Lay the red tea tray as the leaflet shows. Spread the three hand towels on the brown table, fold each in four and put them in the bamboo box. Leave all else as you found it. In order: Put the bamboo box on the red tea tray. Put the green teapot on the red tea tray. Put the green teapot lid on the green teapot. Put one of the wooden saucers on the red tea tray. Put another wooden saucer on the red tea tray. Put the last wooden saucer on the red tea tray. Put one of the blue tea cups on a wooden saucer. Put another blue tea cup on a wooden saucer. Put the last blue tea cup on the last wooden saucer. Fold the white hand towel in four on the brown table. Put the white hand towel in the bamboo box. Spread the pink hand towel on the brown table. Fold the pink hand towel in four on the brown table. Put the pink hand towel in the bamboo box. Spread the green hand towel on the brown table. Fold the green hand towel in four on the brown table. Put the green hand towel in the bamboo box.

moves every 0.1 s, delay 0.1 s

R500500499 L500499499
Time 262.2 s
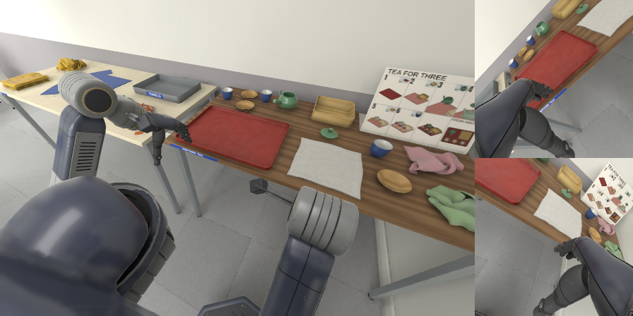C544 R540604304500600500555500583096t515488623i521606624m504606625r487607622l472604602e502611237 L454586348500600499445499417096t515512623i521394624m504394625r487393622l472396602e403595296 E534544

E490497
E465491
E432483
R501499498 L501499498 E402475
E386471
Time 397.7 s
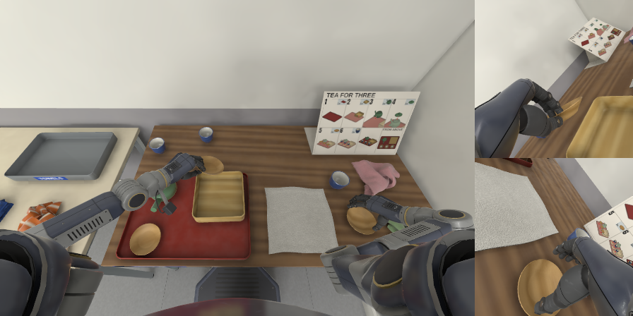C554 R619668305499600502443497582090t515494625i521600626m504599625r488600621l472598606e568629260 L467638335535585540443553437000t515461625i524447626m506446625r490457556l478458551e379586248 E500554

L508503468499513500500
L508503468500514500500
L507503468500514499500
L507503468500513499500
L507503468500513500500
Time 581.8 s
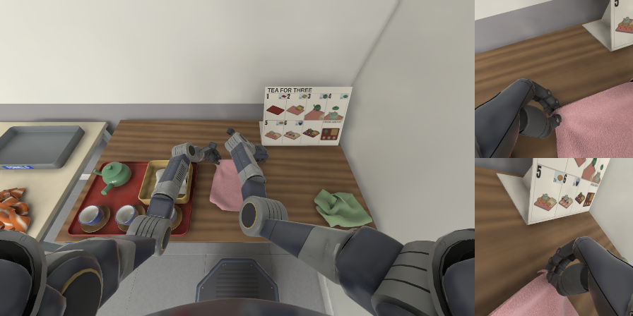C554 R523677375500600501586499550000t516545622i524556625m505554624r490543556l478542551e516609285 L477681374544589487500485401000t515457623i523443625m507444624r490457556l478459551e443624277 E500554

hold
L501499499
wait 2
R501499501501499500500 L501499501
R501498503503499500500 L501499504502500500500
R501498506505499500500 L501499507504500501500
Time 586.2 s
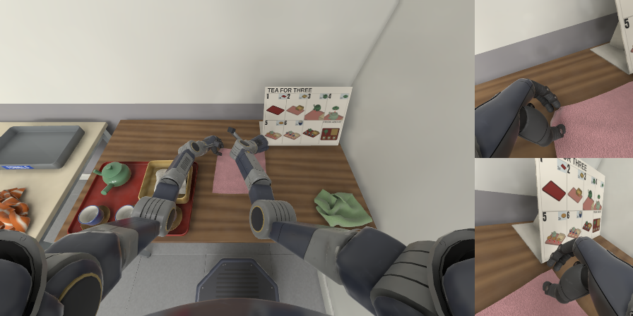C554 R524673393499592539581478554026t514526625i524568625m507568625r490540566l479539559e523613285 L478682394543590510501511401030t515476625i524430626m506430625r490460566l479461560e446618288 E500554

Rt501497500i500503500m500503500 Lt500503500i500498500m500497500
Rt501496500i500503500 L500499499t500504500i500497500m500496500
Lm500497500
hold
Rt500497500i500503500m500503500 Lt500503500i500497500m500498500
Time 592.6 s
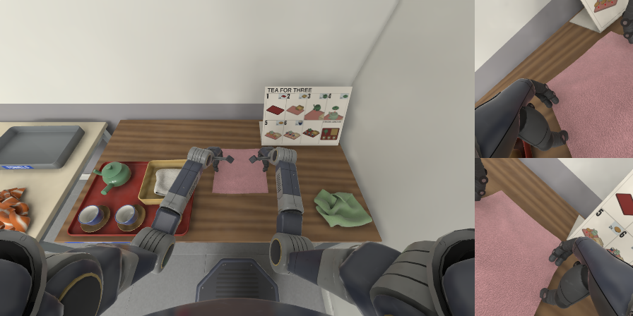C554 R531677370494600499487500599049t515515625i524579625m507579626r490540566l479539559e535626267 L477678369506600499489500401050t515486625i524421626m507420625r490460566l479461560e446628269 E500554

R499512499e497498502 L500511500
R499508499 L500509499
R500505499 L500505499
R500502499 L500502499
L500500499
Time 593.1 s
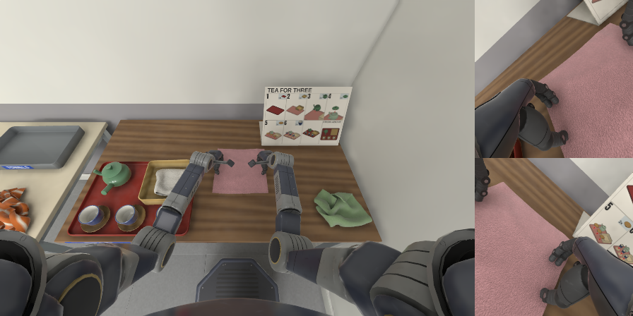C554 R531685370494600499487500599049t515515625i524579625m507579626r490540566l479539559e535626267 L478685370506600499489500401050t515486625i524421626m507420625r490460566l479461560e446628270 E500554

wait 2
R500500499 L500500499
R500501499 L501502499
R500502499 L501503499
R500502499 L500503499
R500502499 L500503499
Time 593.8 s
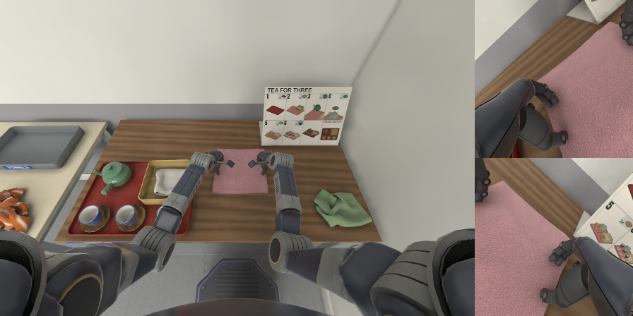C554 R530686370494600499487500599049t515515625i524579625m507579626r490540566l479539559e535626267 L478686370506600499489500401050t515486625i524421626m507420625r490460566l479461560e446628270 E500554

L500504499
R500501499m499500500 L500505499
R500502499 Lt500499500
hold
R500502500t501499500
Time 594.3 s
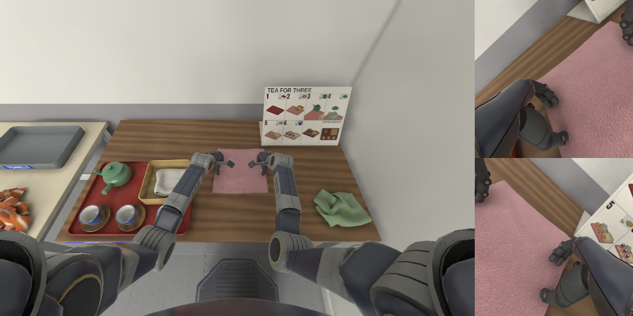C554 R530686370494600500487500599049t514515625i524579625m506579625r490540566l479539559e535626268 L478687371506600500489501401050t515487624i524422626m507421625r490460566l479461560e446627271 E500554

Rt501504499i499498500m500498499 L500504498t500495499i500503499m500501500
R501503499t501513498i499494499m500494499r500500498l500500498 Lt501485498i499508499m500506499r500500498l500500498
Rt502521496i499490499m500491498r500500497 Lt501476496i499512498m499511498r500500497
Rt501520496i499490499m500490498l501500497 Lt501477495i499512498m499512497l501500497
Rt501518496i499490499m500490499r500500497 Lt501482496i499511498m500510498r500500497
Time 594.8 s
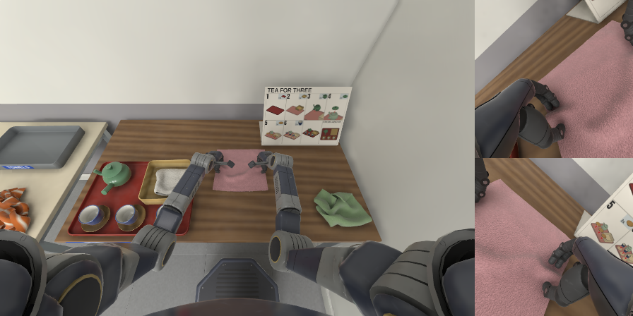C554 R531687370494600499487500599028t516529622i523572624m506572623r490540564l478539558e535626268 L478687371506600500489501401025t516470622i523431624m506429623r490460564l479461558e446627271 E500554

Rt500506499i500494499m500494500r500500497l501501498 L500503497t500495499i500506499m500505500r500500497l501499497
Rt500498502i500497500m500498501l501501498 L500503497t500503502i500502501m500502502r500500497
R500502498t499494503m500500501r500500497l500500498 L500503497t499507503m500500502r500500497l500500498
Rt499494502l500500498 L500504497t499507503r500500497l500500498
Rt499495502i501500501r499501498l500500498 Li501499501r500499498
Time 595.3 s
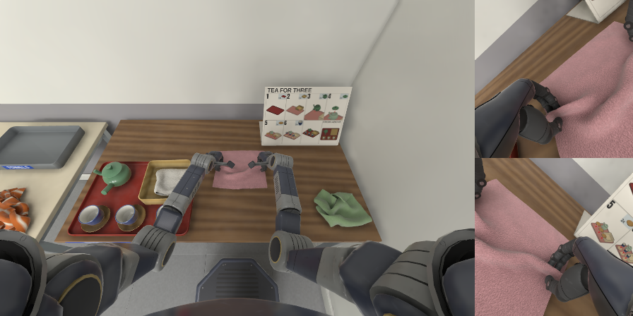C554 R531687370494600500487500599014t516536622i523565624m506565623r491540560l479540554e535626268 L478687371506600500489501401012t516464622i523438624m506436623r490460560l479460554e446627271 E500554

R499503498m500500502l500501499 Lt499504502l500499499
Rt500496502m500501502r499501501l500500501 L500505497t500505502m500499502r499498501l500500501
Rt500495501i500502500 Li500498501r500499501
R500504498t500493501i500504501m500504501r500500503l501499503 Lt499508502i500495501m500496502r500500503
Rt500490501i500506501m500506501r500500504l500499504 Lt499511501i500492501m500493501r500501505l500500502
Rt499490501i500506501m500507501r500500504 L500505497t499512501i501491500m500492501r500500504l500501505
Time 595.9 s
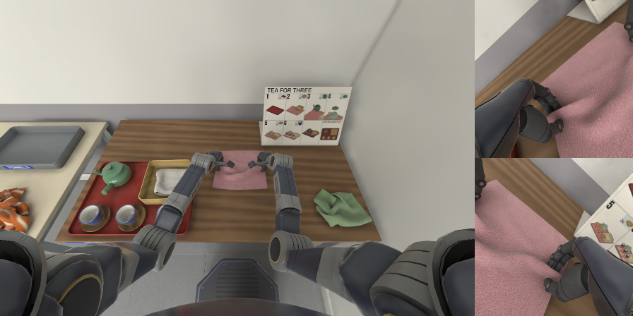C554 R530687371494600500487499599018t516532623i523565625m506565624r490541560l479540555e535626269 L478687371506600501489501401014t516466623i523437625m506436624r490459560l479460554e446627271 E500554

Rt499490501i500506500m500507501r500501503l500500503 Lt500512501i501492500m500492501r500499503
R500503498t499491501i501506500m500507501r500500502 Lt500510501i501494500m501493501r500500502
Rt500492501r500500502 Lt500509501i500496501
Rm501505502l501500501 Lt500509501i500497501m501495502l501500501
Rt500504500i500499500m500500501 L500504496t500501501m500498501r500501501
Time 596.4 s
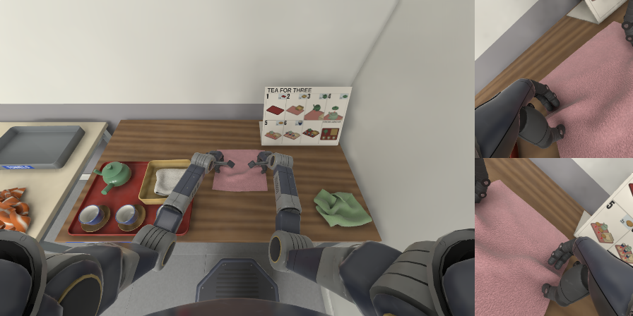C554 R530686371494600500487500599035t515522624i524572625m506572624r490541565l478540559e535626269 L478687371506600500489501401033t515476624i524427625m507428624r490459565l478461559e446627271 E500554

Rt501516497i499493499m500494499r500500498l500500499 Lt501489498i499505499m499504499r500500499l500500499
Rt502526493i498488498m500489497r500500497l500500497 L500505497t502477494i499511497m499510497r500500497l500500497
Rt503527491i498487497m500487496 Lt503471491i499514497m499513496
R500502499t502519493i499489497m499490497r500500497l501501497 Li499511498m500510497r500500497l501499497
Rt501508498i500493499m499494499r500500497 Lt501488496i499508499m500507499r500500497
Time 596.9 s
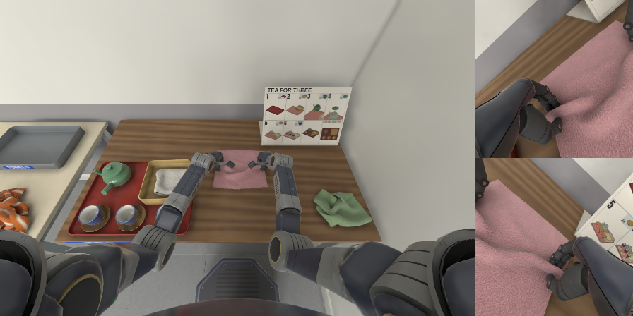C554 R530687370494600499487500599005t516543619i522563623m506563622r490541563l478540557e535626268 L478687371506600500489501401007t517459619i523436623m506436622r490460563l479461557e446627271 E500554

R500502498t500503500i500496500m500497500l501501498 L499503497t501493498i499506499l501499498
Rt500499501i500497500m500499501r500500497l500500498 Lt500497500i500504499m500504500r500500497l500500498
R500503498t499497502i500498500l500500498 L500504497t500500501i500503500m500502501l500500498
Rt499496502i500499500m500500501r500501497l500500498 Lt499503502i500501500m500501501r500499497l500500498
Rt499495502m500501501l500501498 L500505497t499505502i500500501l500499498
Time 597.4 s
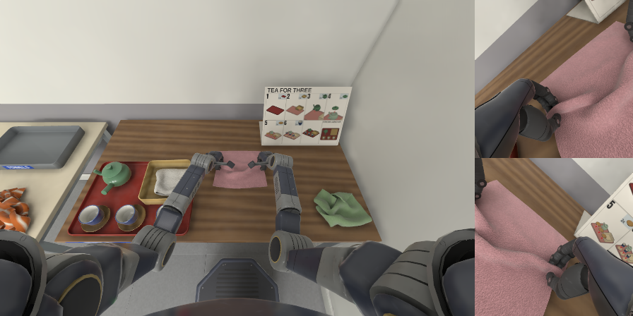C554 R530687371494600500487499599004t516542621i523562624m506561623r490541559l479541554e535626268 L478687371506600500489501401003t517457620i523438624m506438623r490460559l479460554e446627271 E500554

Ri500501501l500500499 Lt499505502m500500501
Rt500496502r500501501l500500501 Lt499505502r499500500l500499500
Rt500494502m500502502r500500503l501498502 Lt499506502i501499500m500498501r500501502l501501502
Rt500496501r500499508l501498507 Lr500501509l500502508
Rt500502500i500499500m500500501r500499506l501499505 Lt500498500i500501500m500501500r500500506l500501506
Rt500507498i500497499m500498499r499500500l500501500 L500505497t500492497i499504499m500504499r500499501l500500501
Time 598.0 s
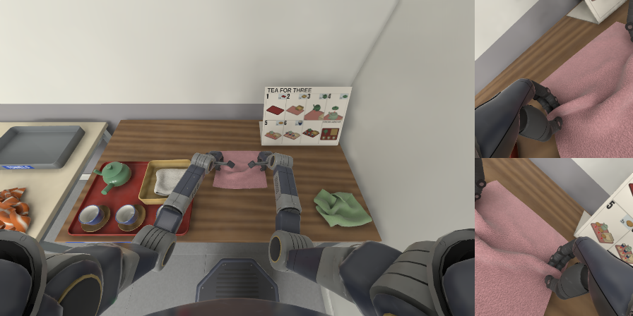C554 R530687371494600500487499599009t516538623i523562625m506561624r490542559l479540554e535626269 L478687371506600501489501401008t516462623i523438624m506438624r490459559l479460553e446627271 E500554

Rt500505499r500500497l501500497 Lt501489497i499506499m500505499r500500497
Rt501511496i500494498m500495498r500500497l500500498 Lt502483493i499509497m500508497r500500497
Rt502518492i499490497m500492497r500500497l500500498 Lt502481492i499510497m500509497r500500497l501499498
R500503497t502520491i499490497m500491497l500501498 Lt502480491i499510497m499510497l501499498
Ri498490497r500501497 Lr500500497l501499498
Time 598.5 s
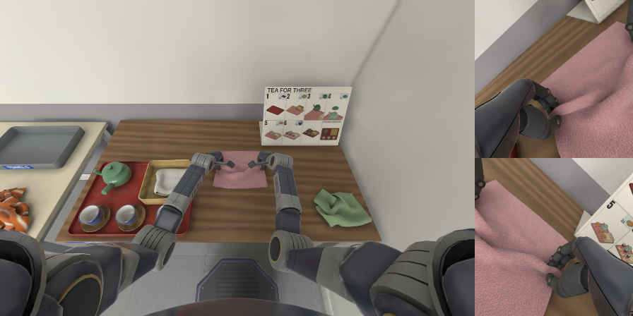C554 R530687371494600500487499599002t516542622i523560624m506559623r490541561l479539555e535626269 L478687371506600500489501401002t516458622i523441624m507441623r490459561l479460555e446627271 E500554

Rt502520491m499491497r500501497l500501498 Li498510497m499510496r500499497l500500498
R500503498i498489496 Lt503479491i498511497m500510496l500500498
Rm499490496r500501498l500501498 Lt503479490i498511496
Rt503520490i499488496 Lm500511496r499499499l500499499
Rr500501499l500501499 Lt503478490l500499499
Li499511496r499499499
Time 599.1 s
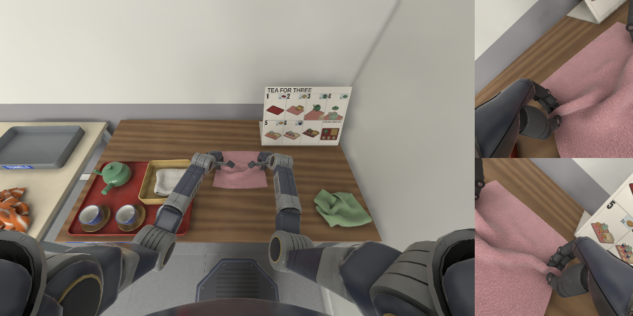C554 R530687371494600500487499599001t516542622i523559624m506558623r490542556l478541551e535626268 L478687371506600501489501401002t516458622i523441624m506441624r490458557l479459552e446627271 E500554

R500504498t502521490i498489496 Lr500499499
hold
L500504497
hold
Lm498512495
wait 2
R500500498 L500501497
R501496498 L499497497
R501491498 L499491497
R500485498 L500485498499500500500
